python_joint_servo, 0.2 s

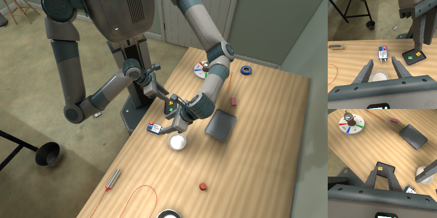R joints 32 24 -62 135 -139 92 13, 390 30 91, 15 46 -87, 94 -34 -2, 34. L joints 53 13 -57 82 -96 95 -77, 537 -52 98, -40 -42 -81, -70 71 -3, 69. Torso joints 782. Camera 892 -165 819, -51 17 -84, 45 89 -9
right.servo_j([0.560, 0.417, -1.076, 2.360, -2.433, 1.612, 0.232])
right.gripper.move(0.034)
left.servo_j([0.917, 0.226, -0.996, 1.433, -1.668, 1.662, -1.346])
left.gripper.move(0.069)
torso.move(0.782)

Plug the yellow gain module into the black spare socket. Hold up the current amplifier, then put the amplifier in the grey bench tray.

right.servo_j([0.553, 0.399, -1.124, 2.299, -2.460, 1.576, 0.169])
left.servo_j([0.917, 0.182, -1.042, 1.361, -1.678, 1.676, -1.432])
